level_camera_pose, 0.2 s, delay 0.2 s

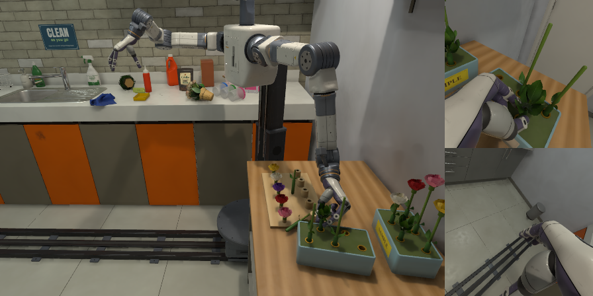R -446 230 1306, 0 100 0, -92 0 -39, 96, tips 15 -12 123, 21 106 124, 4 106 125, -13 107 122, -28 104 102. L 285 572 639, -60 64 -48, -65 -3 76, 1, tips 15 -35 124, 16 -57 125, 7 -45 63, -10 -43 56, -22 -42 51. Camera 670, -1 45 89, 100 2 0
R388558577500600500408500461096t500500500i500500500m500500500r500500500l500500500 L571643410440564452435497576001t500500500i500500500m500500500r500500500l500500500

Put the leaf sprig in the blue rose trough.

R388558577500600500408500462096 L571645410440564452435497576000t502488496i502511496
